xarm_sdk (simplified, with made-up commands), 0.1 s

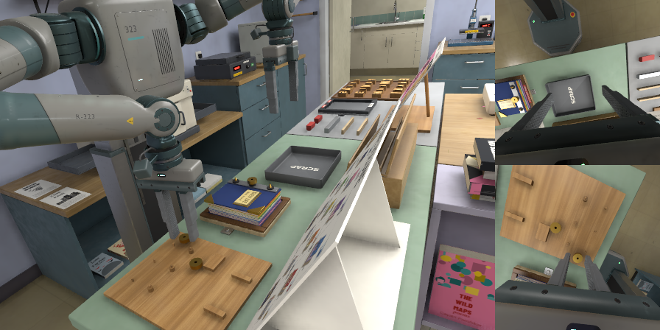R 440 -293 32, 0 0 -100, -97 -26 0, 37. L 459 166 191, 0 1 -100, 0 100 1, 121. Camera 891 -651 431, -53 73 -42, 83 54 -11
right.set_servo_cartesian([440.0, -293.4, 31.6, -179.9, -0.2, -75.1])
right.set_gripper_position(243)
left.set_servo_cartesian([458.9, 165.8, 191.0, 179.6, -0.2, 179.9])
left.set_gripper_position(804)

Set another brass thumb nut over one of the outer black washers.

right.set_servo_cartesian([440.1, -292.8, 24.7, -180.0, -0.4, -75.1])
left.set_servo_cartesian([459.1, 165.8, 190.9, 179.7, -0.2, 179.9])
